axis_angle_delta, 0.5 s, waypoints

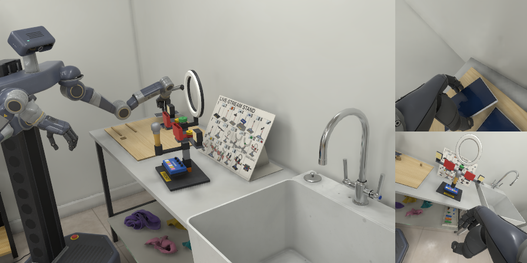R 349 -330 273, -7 16 -99, 91 42 0, 40, tips 15 19 125, 21 75 125, 4 74 125, -13 75 121, -28 77 110. L 389 692 57, -3 -2 -100, 55 -84 0, 67, tips 15 -3 124, 24 -85 125, 7 -85 125, -10 -42 56, -22 -41 52. Base. Camera 1226 -1553 828, -26 90 -36, 97 25 -8

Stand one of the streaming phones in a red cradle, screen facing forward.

right position: 0.0 0.0 0.0; thumb: 0.0 0.0 0.0; index: 0.0 0.0 0.1; ring: 0.0 0.1 0.0; little: 0.0 0.0 0.0
left position: 2.3 -6.5 2.9; rotation: -0.17 0.40 -0.90 18.3; gripper: 5.2; thumb: 0.0 -1.2 0.0; index: 0.0 0.6 0.0; middle: 0.0 0.6 -0.1; ring: 0.0 -0.2 -0.1; little: 0.0 0.0 0.0
base: 0.0 0.0 0.0
